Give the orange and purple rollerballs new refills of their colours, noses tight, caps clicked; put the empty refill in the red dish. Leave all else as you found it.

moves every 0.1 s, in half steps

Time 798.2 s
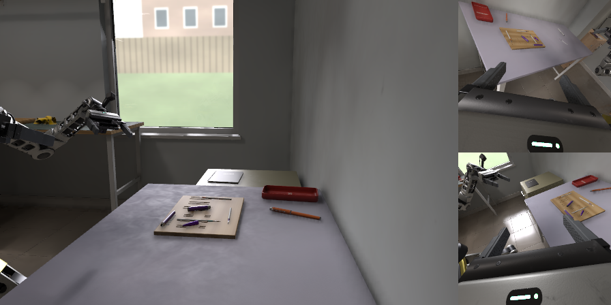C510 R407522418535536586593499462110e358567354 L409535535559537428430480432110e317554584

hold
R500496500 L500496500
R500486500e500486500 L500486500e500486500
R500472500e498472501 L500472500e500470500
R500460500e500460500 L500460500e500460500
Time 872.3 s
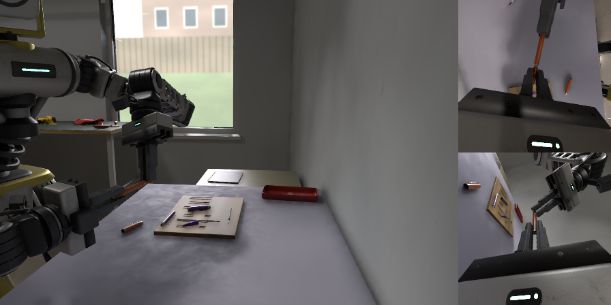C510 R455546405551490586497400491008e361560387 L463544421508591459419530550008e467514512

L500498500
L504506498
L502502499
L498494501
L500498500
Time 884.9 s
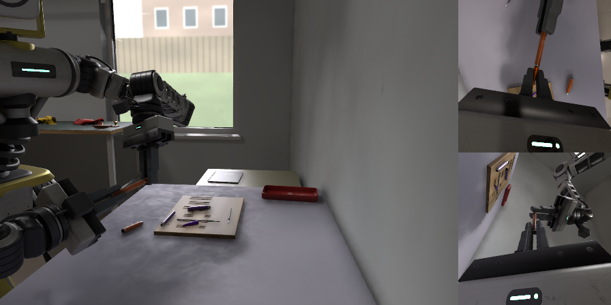C510 R455545405551489585444421524008e358534345 L464546420508591461420530552008e467514511

R502502499552488593500e511476481 L501498502
R502502499554488592500
R499502498550490587500 L501500502
R499502498531494556500
hold
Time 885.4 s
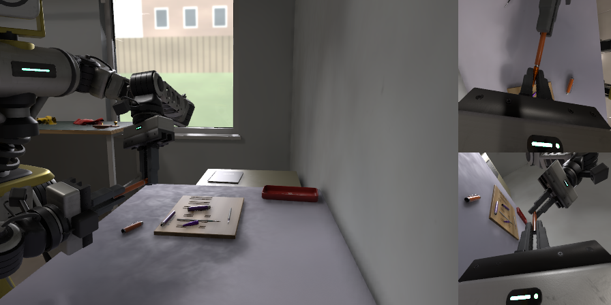C510 R455545405551490586514403480008e360529341 L464546420508591460420530552008e466514512

L501498502
hold
R499502498498500501511
hold
hold
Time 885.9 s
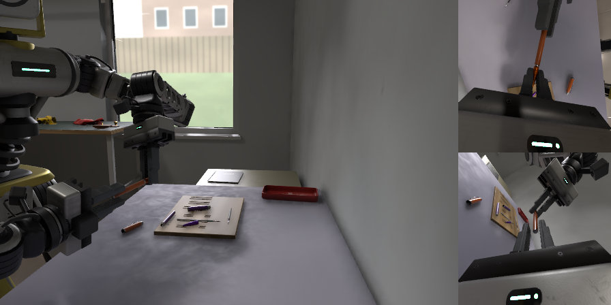C510 R455546405551490586516403480019e361528341 L464546420508591460420530552008e466514512

hold
R500498500497502493500
R500498500477504460500 L496500497
R501500502456508426500 L496500495
R501500502447510410500
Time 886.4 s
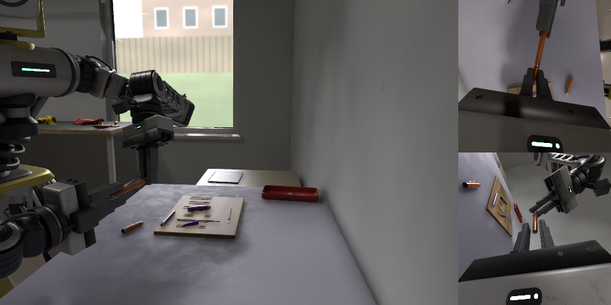C510 R455546405551490586487401496019e360530342 L464546420508591460420530552008e467514511

R500500500446510408500
R500500500446510408500
R500500500445512407500
R500500500445512407500
R500500500446510408500
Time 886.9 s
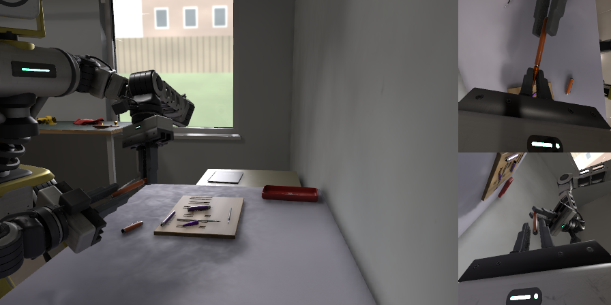C510 R455546405551490585421456542019e357537348 L464546420508591460420530552008e467514511

R500500500446510408500
R500500500445512407500
R500500500445512407500e492532535
R500500500446510408500
R500500500444510409500
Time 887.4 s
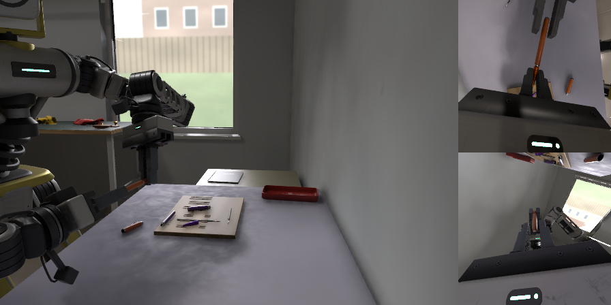C510 R455546405551490586429552548019e355545356 L464546420508591460420530552008e467514511

R500500500443512407500
R500500500445510407500
R500500500446510408500
R501500502446510408500e502524541
R499500503445510407500
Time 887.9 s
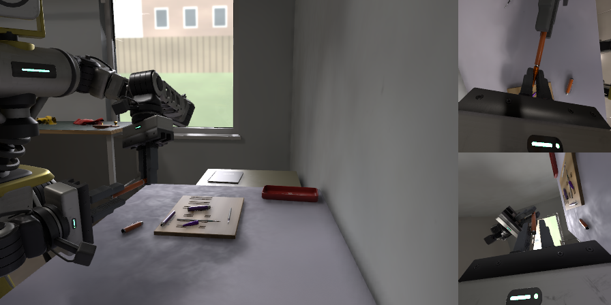C510 R455546405551490586504600509019e355551365 L464546420508591460420530552008e467514511

R500500500445510407500
R500500500445510407500
R500500500445512407500
R500500500446512408500
R500500500446510408500
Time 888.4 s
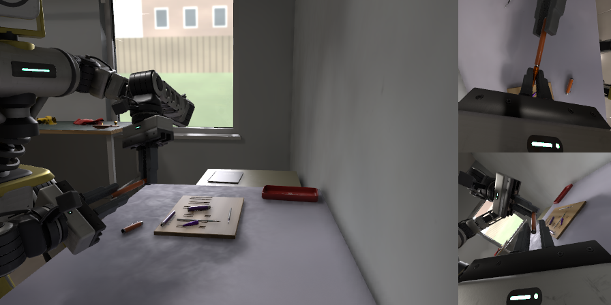C510 R455546405551490585575553461019e356555374 L464546420508591460420530552008e467514511

R500500500445510407500
R500500500445510407500e511514532
R500500500445510407500
R501498502445510407500
R500500500445512407500
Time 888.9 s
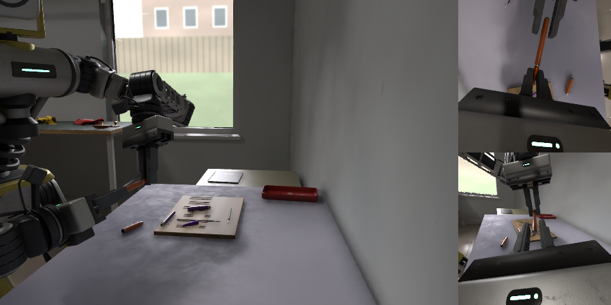C510 R455546405551490586575456450019e359558382 L464546420508591460420530552008e467514511

R500500500445512407500
R500500500444510409500
R500500500444510409500
R500500500448510414500e510504522
R500500500467506445500
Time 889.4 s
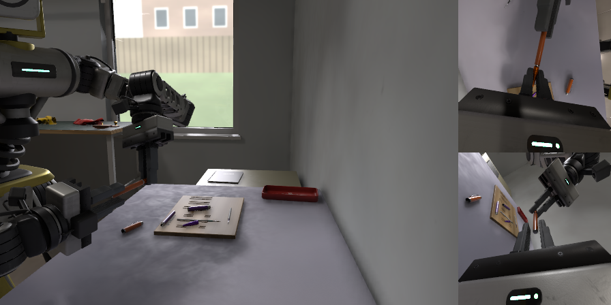C510 R454546405551490585506401485019e361560387 L464546420508591460420530552008e467514511

hold
hold
R500500500500500500500
R500500500500500500481
hold
hold
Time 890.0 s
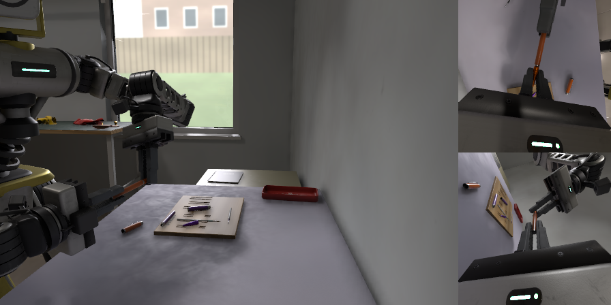C510 R455546405551490586497401491009e361560388 L464546420508591460420530552008e467514511

hold
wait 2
R500500500522496538500
R500500500546492578500 L500500500
R500500500554490592500
R500500500554490592500e492496484
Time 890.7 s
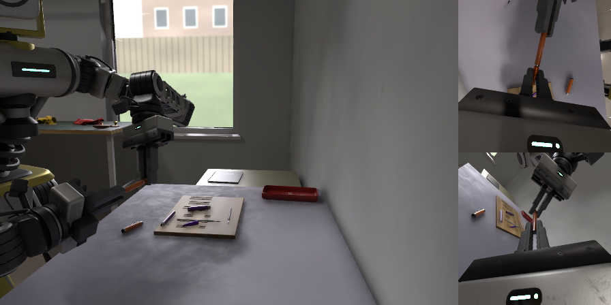C510 R454546405551490586540415466008e360559385 L464546420508591460420530552008e467514511

R502500499555490593500
R502500499555490593500
R502500499555490593500
R500500500555490593500
R500500500553492594500
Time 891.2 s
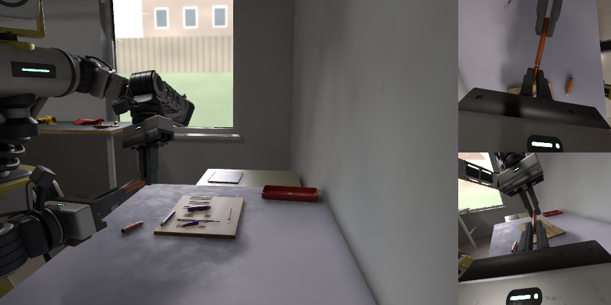C510 R455545405550489586586499450008e358557378 L464546420508591460419530551008e467514511

R500502500553490594500e490492478
R502502499555490593500
R502500499555490593500
R502500499553490594500
R500500500553490594500
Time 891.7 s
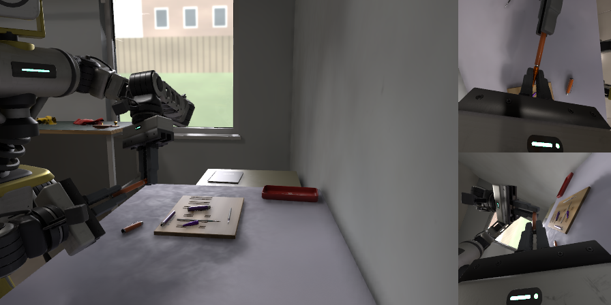C510 R455545405550490586550584481008e356554371 L464546420508591460419530551008e467514511

R500502500553490594500
R502502499552490593500
R502502499552490593500e497482470
R502500499553490594500
R502500499553490594500
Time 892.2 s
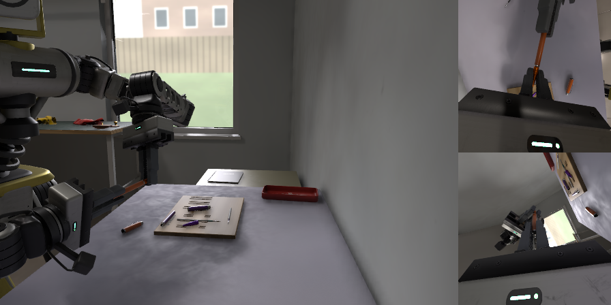C510 R454545405550489586467589530008e355549362 L464546420508591460419530551008e467514511

R500502500553490594500
R500502500553490594500
R502502499553490594500
R502502499553490594500
R500502500552490593500e504474471
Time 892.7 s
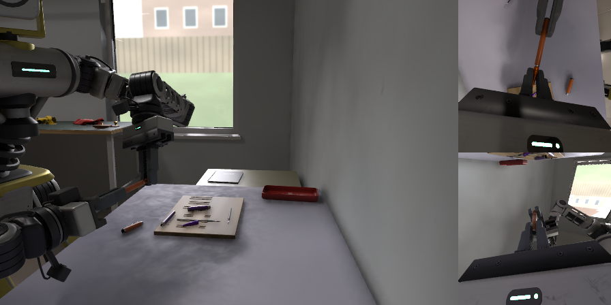C510 R455546405551489586415510552008e355542352 L464546420508591461419530551008e467514511

R500500500552490593500
R500500500555490593500 L500498500
R500502500555488593500
R500502500555488593500
R500500500552490593500
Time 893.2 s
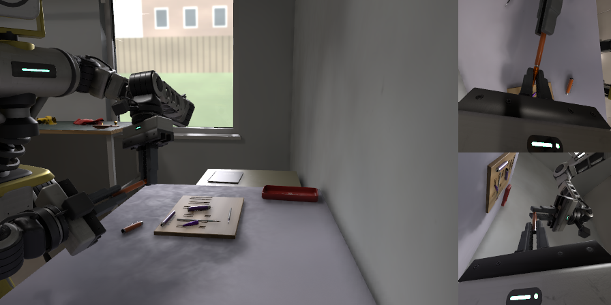C510 R455546405551489586444421523008e358534345 L464546420508592461420530552008e467514511

R500500500552490593500
R500500500555488593500e511478481
R500502500550490587500
R500500500530494554500
R500500500511498519500
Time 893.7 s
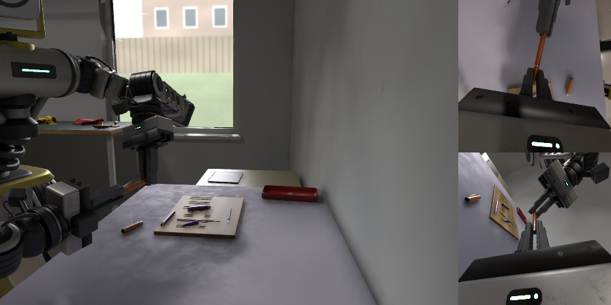C510 R454545405551490586514403480008e361528340 L464546420508591460420530552008e467515511

R500502500502500504500
L500500500
R500502500498500501511
hold
hold
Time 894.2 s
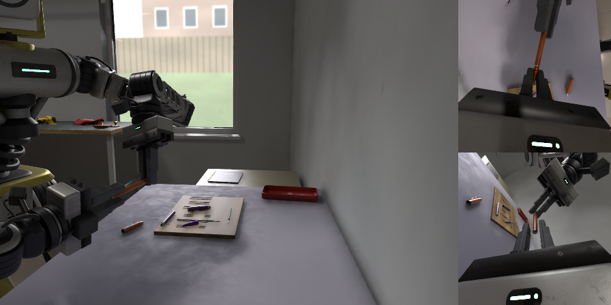C510 R455546405551490586516403480019e361528340 L464546420508591460420530552008e467515511

hold
R500498500497502493500
R500498500477504460500
R500500500457508427500
R502500499447510410500
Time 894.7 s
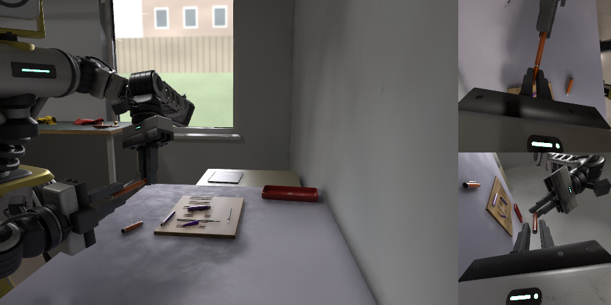C510 R455546405551490586487401496019e360530342 L464546420508591460420530552008e467514511

R500500500445510407500
R500500500445512407500
R500500500446512408500
R501500502446510408500
R501500502445510407500
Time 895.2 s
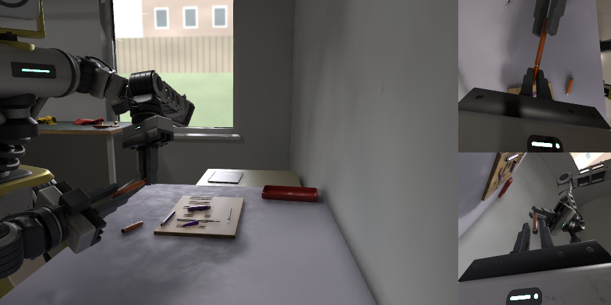C510 R455546405551490586421455542019e357537347 L464546420508591460420530552008e467514511

R500500500445512407500
R500500500446512408500
R500500500444510409500e492528535
R500500500443510407500
R500500500445510407500
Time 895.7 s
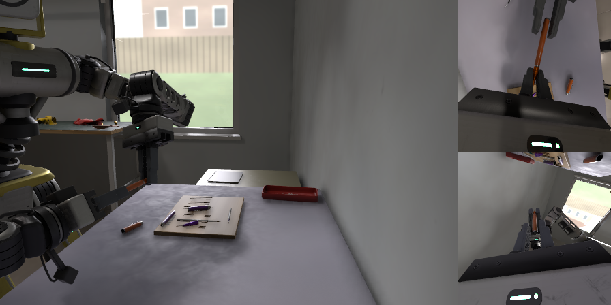C510 R455546405551491586429552548019e355544356 L464546420508591460420530552008e467514511

R500500500446510408500
R500500500446512408500
R500500500445512407500
R498500501445510407500
R500500500445510407500
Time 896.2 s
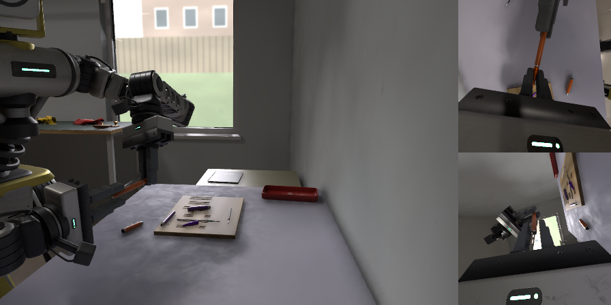C510 R454546405551490586505600508019e355551365 L464546420508591460420530552008e466514511

R501500502446510408500
R501500502446510408500e507520539
R500498500445510407500
R500500500445510407500
R500500500445510407500
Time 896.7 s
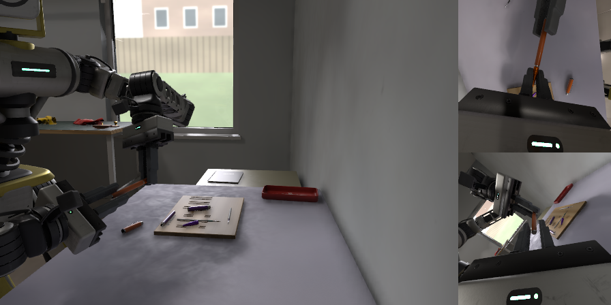C510 R455546405551490586576553461019e357555374 L464546420508591460420530552008e466514511

R500500500446512408500
R500500500446512408500
R500500500445510407500
R500500500445510407500
R500500500445510407500e511510528
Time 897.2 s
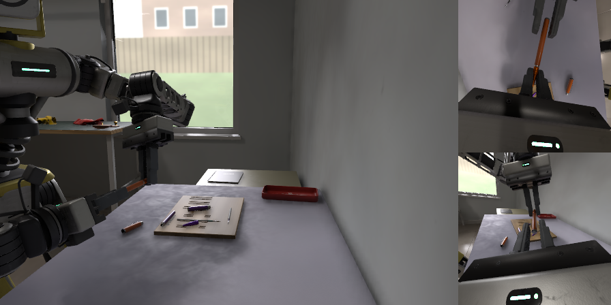C510 R455546405551490585575456450019e358558381 L464546420508591460420530552008e466514511

R500500500443510407500
R501498502445510407500
R500498500445510407500
R500500500448510414500
R500500500468506446500
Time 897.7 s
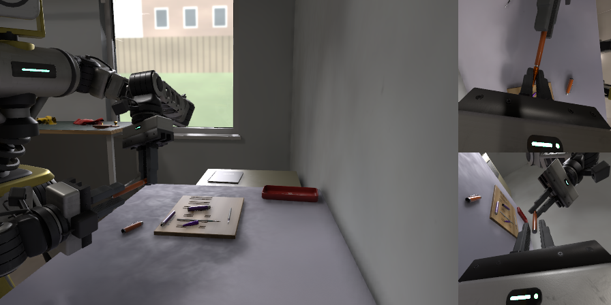C510 R455546405551490586505401486019e361560387 L464546420508591460420530552008e467514511

R500500500489502481500
hold
hold
R500500500500500500481
hold
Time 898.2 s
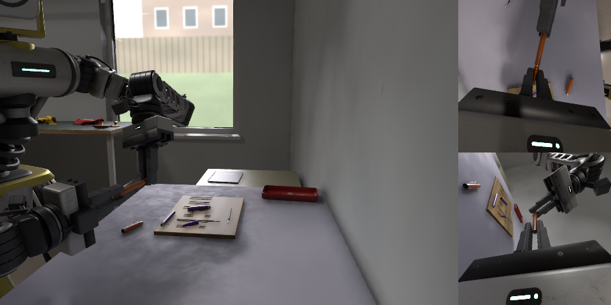C510 R455546405551490586497401491009e361560387 L464546420508591460420530552008e467514511

hold
hold
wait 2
R500500500522496538500e497500499 L500500500501498502500
R500500500546492578500
R500500500554490592500
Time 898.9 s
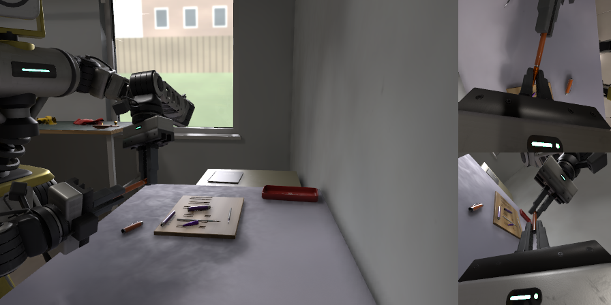C510 R455546405551490586533410470008e361559386 L464546420508592461419529551008e467514511

R500500500555490593500 L500498500
R500500500555490593500
R500502500555490593500e491494482
R500502500555490593500 L500500500
R500502500553490594500
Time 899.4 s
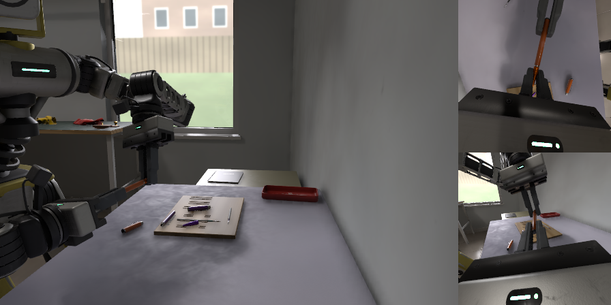C510 R454546405550489586585489449008e358558380 L464546420508592461419529551008e467514511

R500502500553490594500
R500500500553490594500
R500500500553490594500e493490475
R502500499552490593500
R502502499555490593500
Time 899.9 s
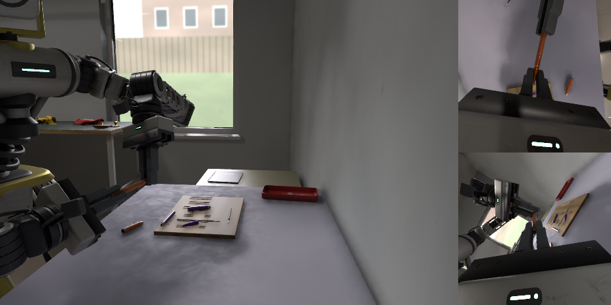C510 R455545405551490586557578476008e356555373 L464546420508592461419529551008e467514511

R500502500555490593500
R500502500553490594500
R500500500553488594500
R500502500553488594500
R500502500552490593500
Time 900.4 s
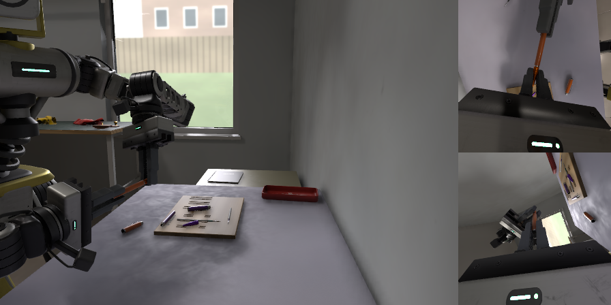C510 R455545405551489586475593526008e355550363 L464546420508592461419529551008e467514511

R500502500552490593500
R500502500553488594500e503478468
R502502499555488593500
R500502500553488594500
R500500500553488594500
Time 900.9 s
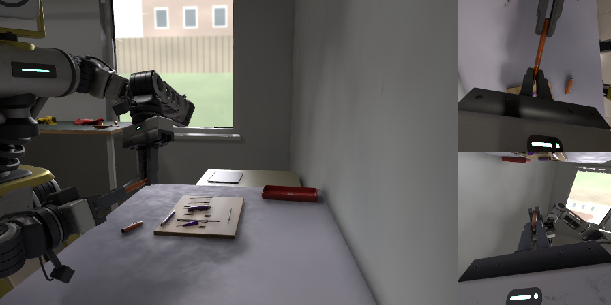C510 R455545405551489586417520552008e355543354 L464546420508592461419529551008e467514511

R500502500552490593500
R500502500552490593500
R500500500555488593500
R500500500556488595500 L502498499497500499500
R500502500555490593500e509474478
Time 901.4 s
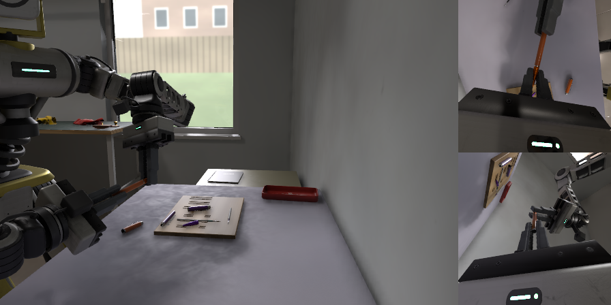C510 R455545405550489586437428528009e358535346 L464546420507592461419528551009e467514511

R500502500553490594500 L500498500
R500502500553490594500
R500502500553490594500
R500504500551490589500
R502502499531494556500
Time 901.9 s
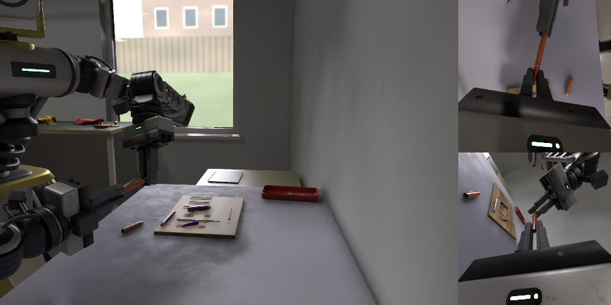C510 R454545405550489586511402481009e361528340 L464546420507592461419529551008e466514511

R502502499510498522500
hold
hold
L500498500500500500518
hold
hold
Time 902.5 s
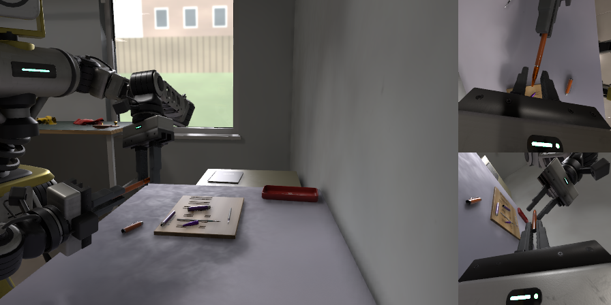C510 R455546405551490586516403479008e361527340 L464546420507592460419529551026e467514511

hold
R499498503497502493500 L501498502
R499500503478504462500 L495482503
R500500500457508427500 L486462507500498500508
R502500499448510412500 L468452522500498504500
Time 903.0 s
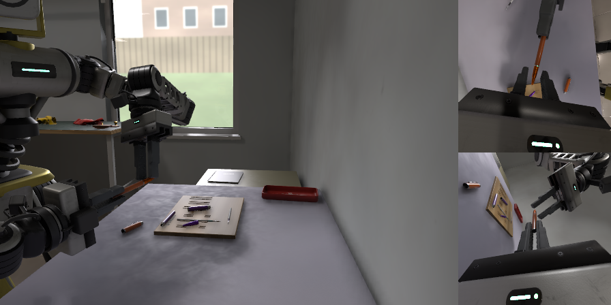C510 R455546405551490586488401496008e360529341 L463542420508591460419529551034e467513511

R500500500447510410500 L453458542502498508500
R498500501447510410500 L450504554502498510500
R500500500447510410500 L453552555501498513500
R501500502447510410500e487532528 L457582549502500519500
R501500502447510410500 L462592542503502525500
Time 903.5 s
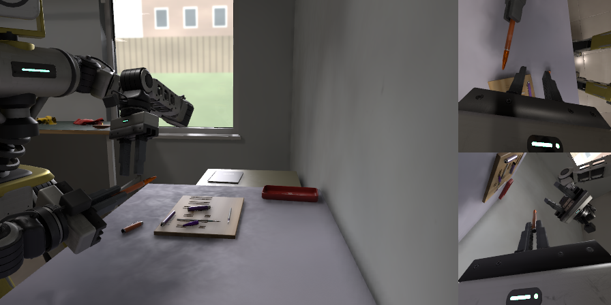C510 R455546405550490586422452541008e357536347 L450547433498592462415519550034e464517522

R500500500449512409500 L469596532501502530500
R500500500447510410500 L473592524501502530500
R500500500447510410500 L483572515501500522500
R500498500447510410500 L492550506501500511500
R500500500447510410500 L496526502
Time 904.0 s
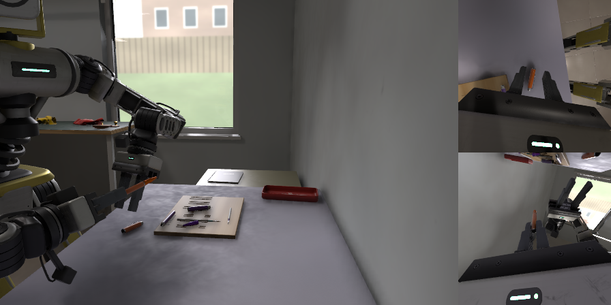C510 R455546405551490586426547549008e355543354 L444568439478590463414500551034e456526531

R500500500447510410500 L500508500
R500500500449510409500e497530541 L500500500500500500500
R500500500449510409500
R500500500447512410500
R500500500449510416500
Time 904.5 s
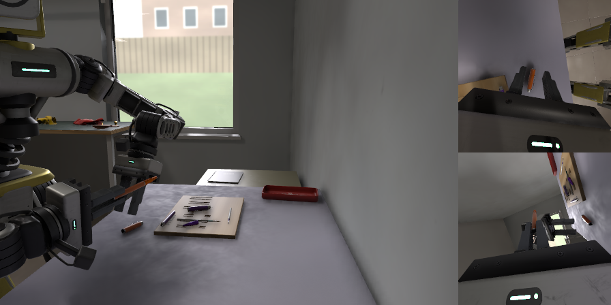C510 R455546405551490586497599513008e355550364 L444569439478590463414500551034e456527531

R500498500468506446500
hold
hold
R501500502500500500500
L500504500500500500492
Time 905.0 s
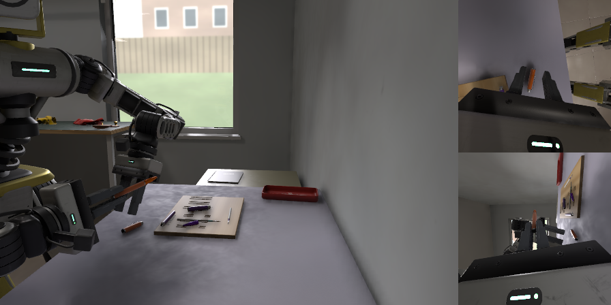C510 R455546405551490586520598499008e355551366 L444569439478590462414500551034e456527531

R500500500 L498518496
L497534493500502500500
L495542489
L493542490500502500500
L495534494
